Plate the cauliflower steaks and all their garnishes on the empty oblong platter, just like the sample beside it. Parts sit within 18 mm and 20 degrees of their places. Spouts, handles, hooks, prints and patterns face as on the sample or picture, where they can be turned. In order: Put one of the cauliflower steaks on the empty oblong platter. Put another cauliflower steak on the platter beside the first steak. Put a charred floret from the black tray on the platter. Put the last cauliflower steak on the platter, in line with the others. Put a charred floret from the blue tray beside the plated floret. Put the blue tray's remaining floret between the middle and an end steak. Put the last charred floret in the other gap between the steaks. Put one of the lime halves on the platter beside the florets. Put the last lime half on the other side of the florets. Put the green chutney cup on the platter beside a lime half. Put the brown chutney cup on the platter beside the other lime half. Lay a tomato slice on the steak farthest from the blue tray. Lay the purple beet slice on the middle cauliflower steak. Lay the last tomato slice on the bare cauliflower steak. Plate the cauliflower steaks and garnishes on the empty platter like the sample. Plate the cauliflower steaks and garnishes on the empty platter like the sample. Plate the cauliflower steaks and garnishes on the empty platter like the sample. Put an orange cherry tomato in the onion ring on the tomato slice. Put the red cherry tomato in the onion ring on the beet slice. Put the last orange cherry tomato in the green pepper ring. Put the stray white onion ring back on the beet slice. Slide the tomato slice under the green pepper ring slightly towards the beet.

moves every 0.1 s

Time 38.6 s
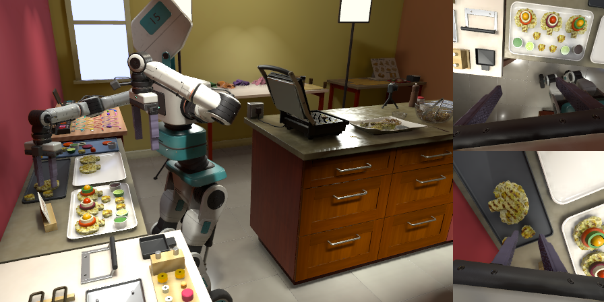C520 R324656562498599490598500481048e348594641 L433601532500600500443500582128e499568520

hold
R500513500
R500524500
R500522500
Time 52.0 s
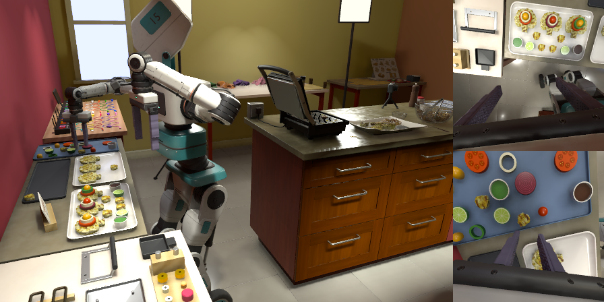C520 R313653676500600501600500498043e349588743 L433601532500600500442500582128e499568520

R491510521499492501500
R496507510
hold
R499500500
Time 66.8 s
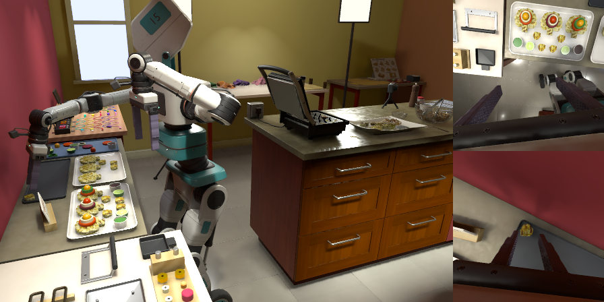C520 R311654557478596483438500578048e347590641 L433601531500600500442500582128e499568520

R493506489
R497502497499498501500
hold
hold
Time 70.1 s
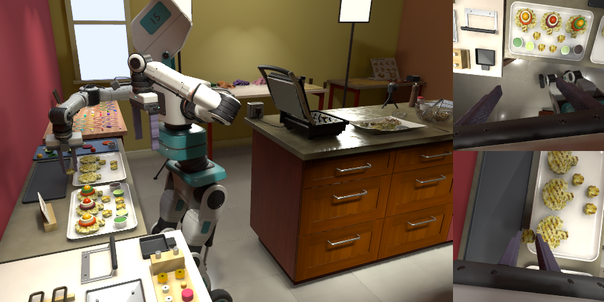C520 R337651588489595528593500536033e344582645 L433601531500600500442500582128e499568520

R519500524500540499500e487498520
R519500523500540499500e486501523
R519501523500539499500
R519500523500539500500
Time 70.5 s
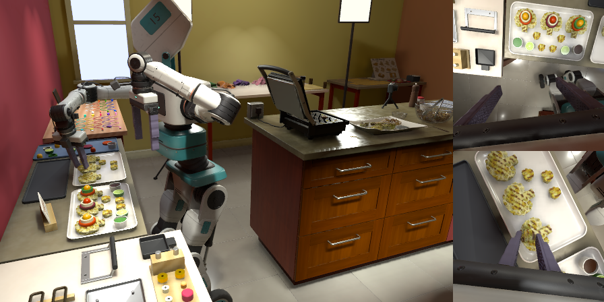C520 R346651600509595529595500470033e337581656 L433601532500600500442500582128e499568520

R519501523501539500500
R518502523501539499500
R518503523500539499500
R517504522500539499500
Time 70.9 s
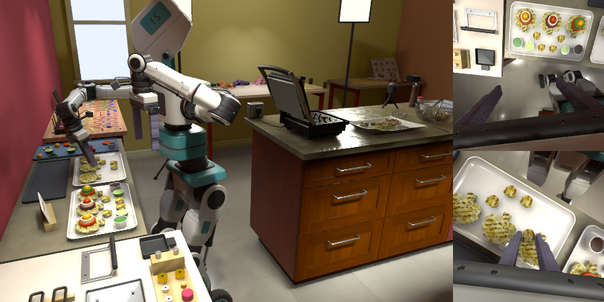C520 R354652611524595518562500421033e331583673 L433601531500600500442500582128e499568520

R516506519500538499500
R512508514501531499500e496509532
R507508509501522500500
R503505503501512500500
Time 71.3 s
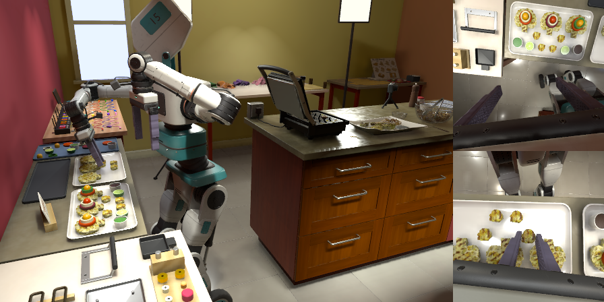C520 R359655617530595505519499402033e329586688 L433601532500600500442500582128e499568520

hold
hold
hold
R499512501
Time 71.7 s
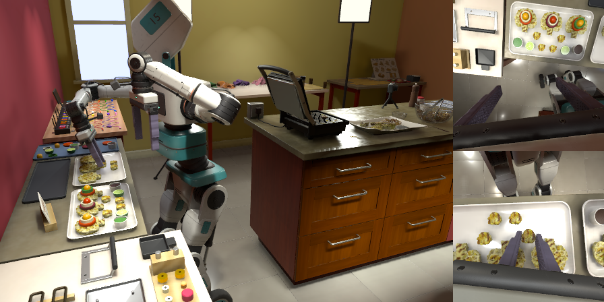C520 R359655617531595505516500401033e329586688 L433601532500600500442500582128e499568520

R499522502
R500519501
R500510500499500500509
R500504500
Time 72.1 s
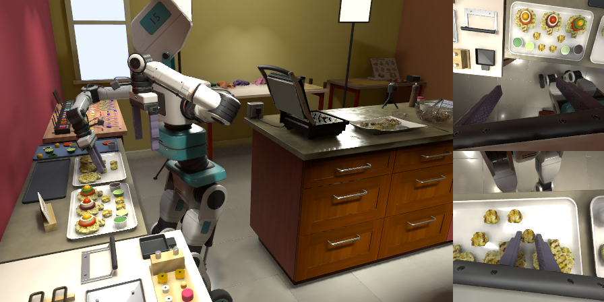C520 R359663618531595505516500401033e329589689 L433601532500600500442500582128e499568520

hold
hold
R500499500
R499494501500497501500
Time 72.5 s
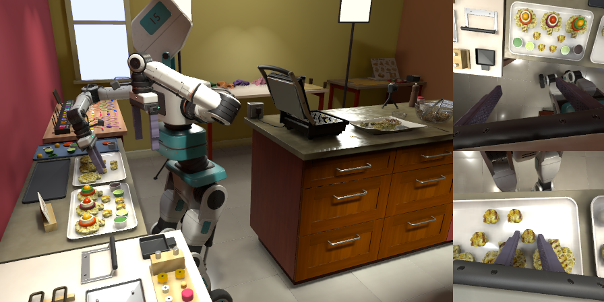C520 R359663618531595504516499401042e329589689 L433601532500600500442500582128e499568520

R497487503500494502515
R491482509500489502500
R484480518499485503500
R476484526499484504500
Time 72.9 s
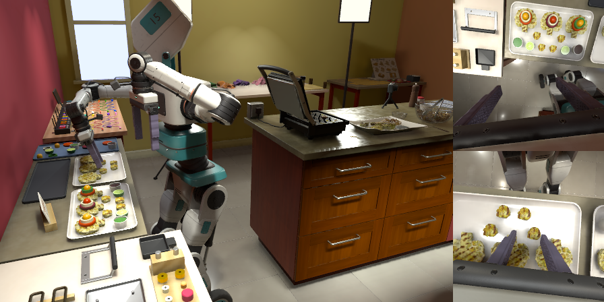C520 R355656622526596508532499405057e329586691 L433601531500600500442500582128e499568520

R470489532499483504500
R468494534499483503500
R468497534498483503500
R468499534498483504500
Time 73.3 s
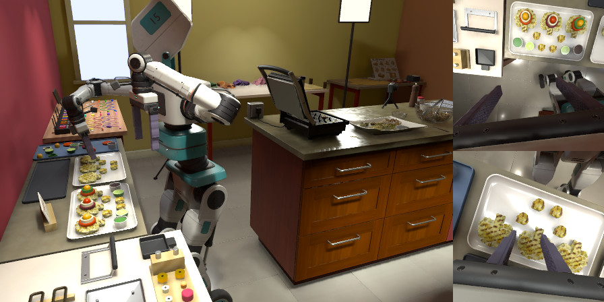C520 R343653635519597511552499415057e330584704 L433601532500600500442500582128e499568520

R468500535498483504500
R468500534498483503500
R468501534498484503500e510496528
R468501534498484503500
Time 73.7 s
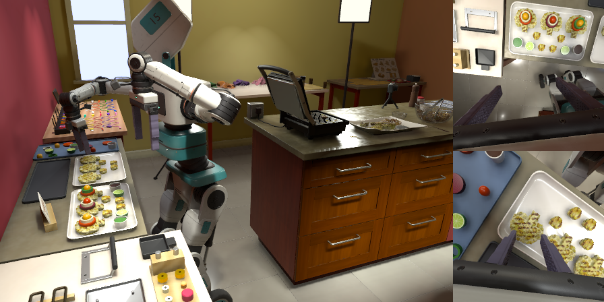C520 R329652650512599511572499431057e334583718 L433601532500600500442500582128e499568520

R468500535497483503500
R468500535497483502500
R467500534497483502500
R467501534497483502500
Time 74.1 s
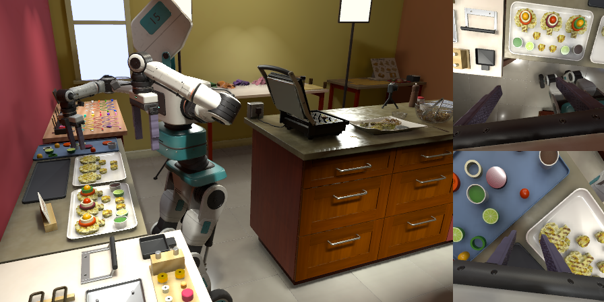C520 R314653665506599508587499451057e340584730 L433601532500600500442500582128e499568520

R468501534497483502500
R470502532497483502500
R473504529496483502500
R479507522496483502500
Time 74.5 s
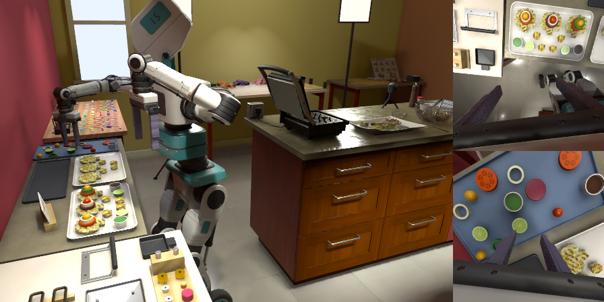C520 R299654681501600503598499478057e345585737 L433601532500600500442500582128e499568520

R486509515497484501500
R493506508498490501500
hold
hold
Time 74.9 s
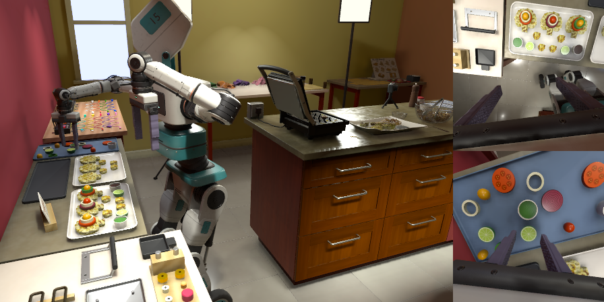C520 R295656685500600499600500494057e347585740 L433601532500600500442500582128e499568520

hold
R500512500501493500500
R500522500501487500500
R500520500500490500500
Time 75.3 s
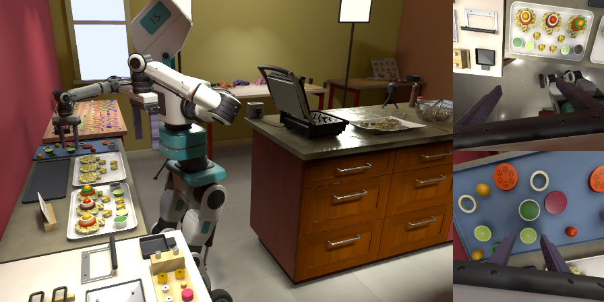C520 R295661685500600500600500504057e346586739 L433601532500600500442500582128e499568520

R500512499
R500505499
hold
hold
R500500501500500500483
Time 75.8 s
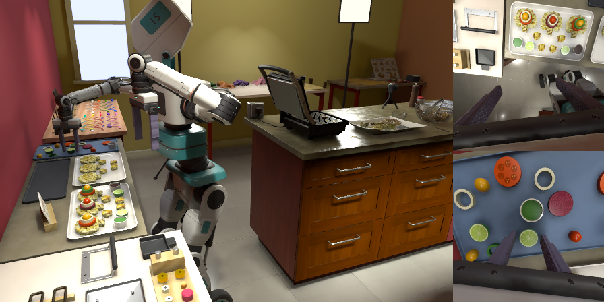C520 R295664685500600500600500507057e346587739 L433601532500600500442500582128e499568520

hold
hold
hold
hold
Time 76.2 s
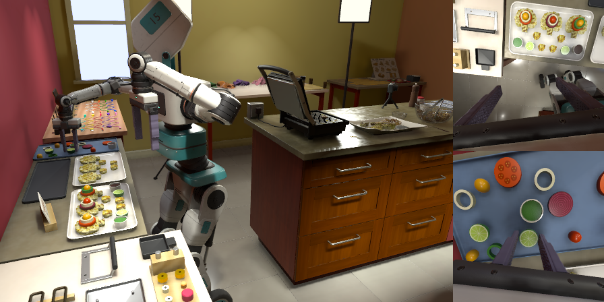C520 R295664685500600500600500507042e346587739 L433601532500600500442500582128e499568520

hold
R500497500
R500491500
R502482497500499500500
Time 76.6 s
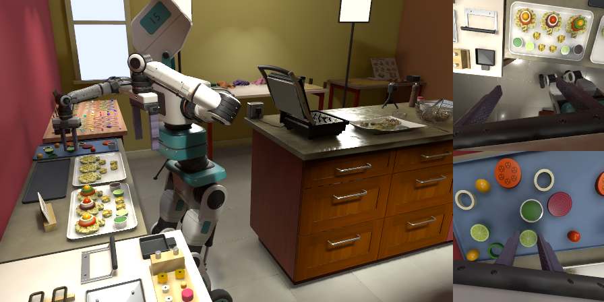C520 R295662685500600500600500507041e346587739 L433601532500600500442500582128e499568520

R506474494500496500500
R515473487500493500500
R526479477500489499500
R534486469500486499500e496494496 Le499500500
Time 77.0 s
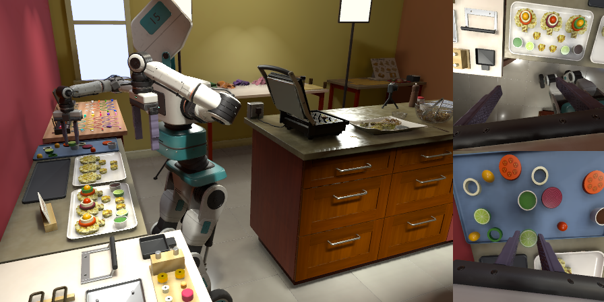C520 R301652679500600500598500517041e346585739 L433601532500600500442500582128e499568520

R537493466500485500500
R537497466500485500500
R537499467500485499500
R537500466500486499500
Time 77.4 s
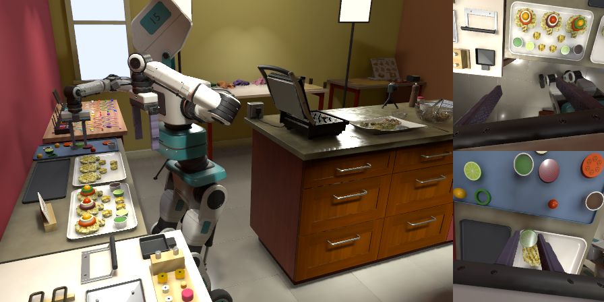C520 R318650664500600500592500540041e343584735 L433601532500600500442500582128e499568520

R538501466500486499500
R538500466500485499500e486495477
R537499466499485500500
R537500466499486500500
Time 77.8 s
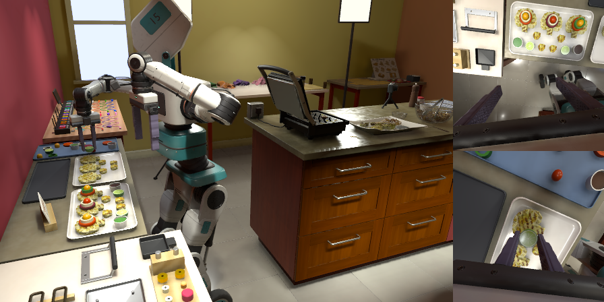C520 R333650651500600501582500557041e337582724 L433601532500600500442500582128e499568520

R538500467500486499500
R538500466500485499500
R537500466499485499500
R537501467499485499500
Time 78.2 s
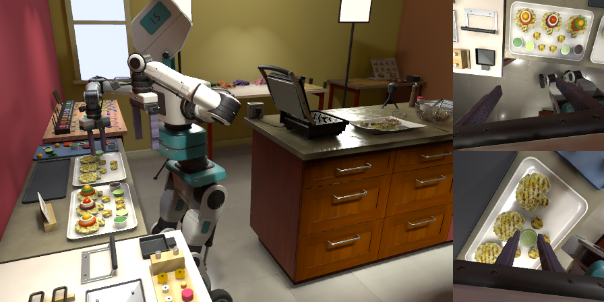C520 R352650635500600500565500576041e331582707 L433601532500600500442500582128e499568520

R537501467500486500500e493496451
R536503467500486500500e496498450
R534507469499485500500e500502453
R527511475499485499500e502506463
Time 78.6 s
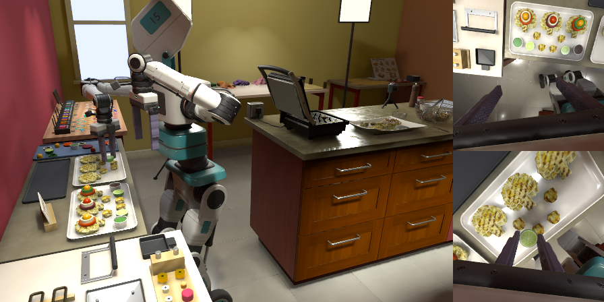C520 R368652621499600500547500589041e329582685 L433601531500600500442500582128e499568520

R518514484500485499500e502506476
R509512492499489500500
R503505497499495500500
hold
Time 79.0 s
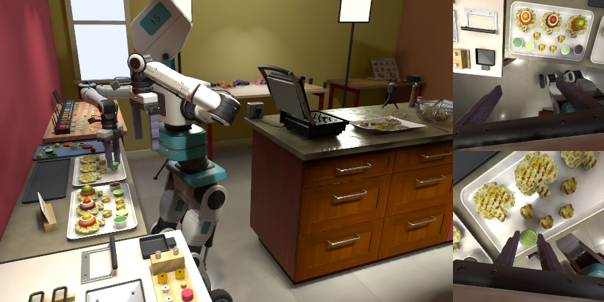C520 R373656616500600500532500595041e330584677 L433601531500600500442500582128e499568520

R500500500
hold
R500506500
R500517501
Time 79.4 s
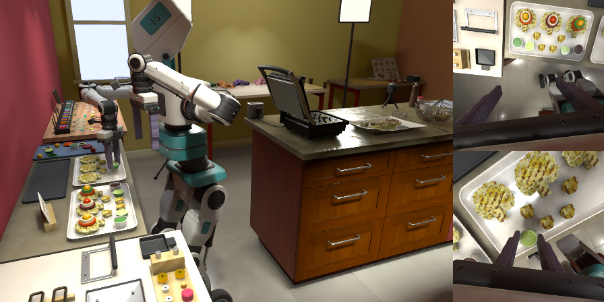C520 R373657616500600500532500595041e330584678 L433601532500600500443500582128e499568520

R500520501
R500514500
R500507500500500500510
R500502500
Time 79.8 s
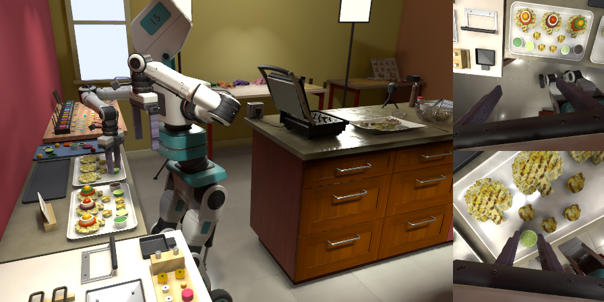C520 R373664616500600500532500595041e330588677 L433601532500600500442500582128e499568520

hold
hold
hold
hold
R500496500
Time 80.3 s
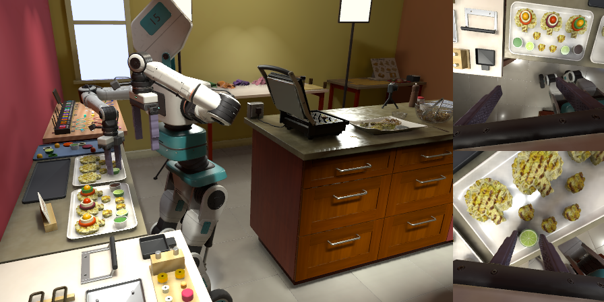C520 R374663616500600500532500595051e330588677 L433601532500600500442500582128e499568520

R499490501
R492484505500500500506
R482480511500499501500
R471482518
